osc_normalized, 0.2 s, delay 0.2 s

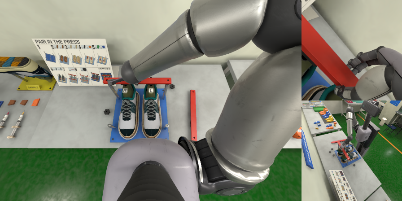R 406 67 1025, 0 0 -100, 100 1 0, 27, tips 13 19 104, 20 58 106, 5 58 105, -8 36 47. Base. Head 0 66. Camera 111 -1 1442, 41 0 -91, 0 -100 0

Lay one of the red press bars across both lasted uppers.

[-0.001, 0.002, -0.048, 0.000, 0.000, 0.000, 0.70, 0.000, 0.000, 0.000, 0.000, 0.000, 0.000, 0.000, 0.000, 0.000, 0.000, 0.000, 0.000, 0.000, 0.000, 0.000, 0.000, 0.000]
